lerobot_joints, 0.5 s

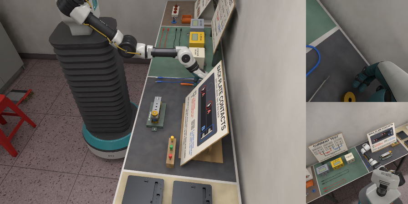R joints 41 2 46 -16 -51 4, 655 -299 30, -2 -24 -97, 100 -7 0, 44, tips 15 18 124, 23 76 125, 6 77 125, -10 40 66, -21 39 59. Torso joints 394. Base. Camera 445 -1230 877, -5 70 -71, 100 2 -5
{"j1.pos": 41.2, "j2.pos": 1.7, "j3.pos": 46.4, "j4.pos": -15.6, "j5.pos": -50.7, "j6.pos": 4.4, "grip.pos": 46, "thumb_x.pos": 15.1, "thumb_y.pos": 17.6, "thumb_z.pos": 123.8, "index_x.pos": 23.4, "index_y.pos": 76.1, "index_z.pos": 125.1, "middle_x.pos": 6.4, "middle_y.pos": 76.6, "middle_z.pos": 125.2, "ring_x.pos": -9.9, "ring_y.pos": 40.5, "ring_z.pos": 65.7, "little_x.pos": -21.1, "little_y.pos": 39.4, "little_z.pos": 59.4, "t1.pos": 393.8, "forward.pos": 0.0, "left.pos": 0.0, "turn_left.pos": 0.0}

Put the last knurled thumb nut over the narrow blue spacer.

{"j1.pos": 41.6, "j2.pos": 1.7, "j3.pos": 42.9, "j4.pos": -16.3, "j5.pos": -47.7, "j6.pos": 5.5, "grip.pos": 44, "thumb_x.pos": 15.1, "thumb_y.pos": 20.0, "thumb_z.pos": 123.8, "index_x.pos": 23.4, "index_y.pos": 74.1, "index_z.pos": 125.0, "middle_x.pos": 6.4, "middle_y.pos": 74.1, "middle_z.pos": 125.2, "ring_x.pos": -10.0, "ring_y.pos": 40.3, "ring_z.pos": 65.1, "little_x.pos": -21.6, "little_y.pos": 40.1, "little_z.pos": 58.9, "t1.pos": 393.8, "forward.pos": 0.1, "left.pos": 0.0, "turn_left.pos": 0.0}
